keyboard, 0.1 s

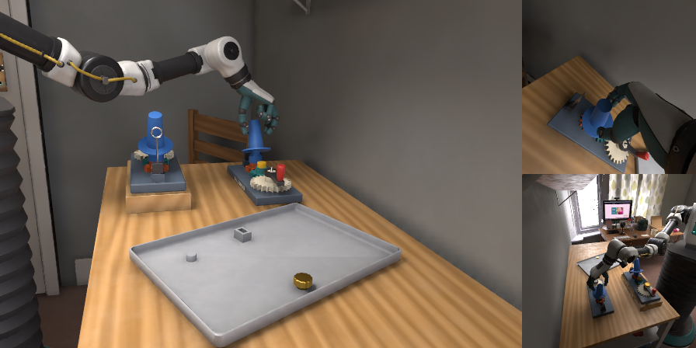R -4 209 1095, 0 100 -2, 91 1 42, 51, tips 15 14 125, 23 79 126, 6 80 126, -10 41 59, -22 41 53. Base. Camera 354, 1 29 96, 100 -4 0

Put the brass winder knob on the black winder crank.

> d1 r11 s11 x2 thumb 0 1 0 little 1 -1 2
